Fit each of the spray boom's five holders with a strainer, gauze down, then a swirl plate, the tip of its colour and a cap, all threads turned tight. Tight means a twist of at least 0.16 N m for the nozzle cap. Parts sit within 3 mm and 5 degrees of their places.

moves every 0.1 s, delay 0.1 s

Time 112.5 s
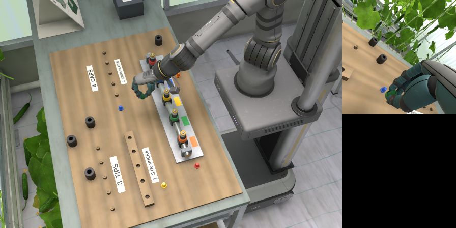C554 R482743448487599500401487510005t513529604i520546606m506546605e573662486

R555500477
R544503482
R531504487501501499500
R517503493
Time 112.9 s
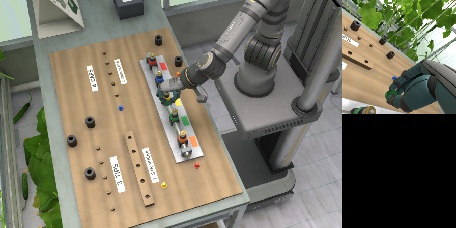C554 R501743440487599501402487512005t513529604i520546606m506546605e579663491

hold
R502500499
hold
hold
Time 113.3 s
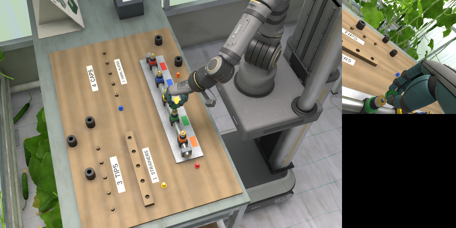C554 R503743440488599502402488512005t513529604i520546606m506546605e579663491

hold
R498504501498500499500
R498508501497500499500
R498511501497500499500
R499510501
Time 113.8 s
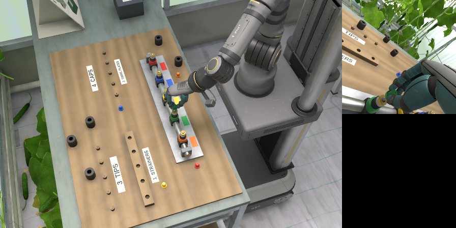C554 R503745439489599500401489512005t513529604i520546606m506546605e579663491

R499508501
R499506501
R499504501
R499503500
